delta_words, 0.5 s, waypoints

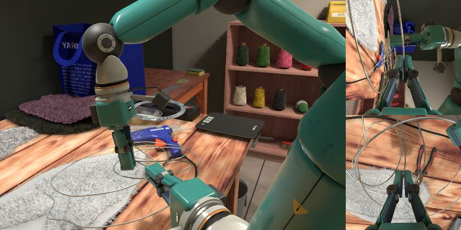R -98 299 500, 13 99 -11, -15 -9 -98, 2. L -37 274 416, -54 0 84, 0 -100 -1, 1. Camera 446, -1 37 93, 100 2 0

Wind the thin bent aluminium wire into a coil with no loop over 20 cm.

R right 4 up 1 tipnear 1 ccw 5 close 2 L right 0 cw 1 close 1
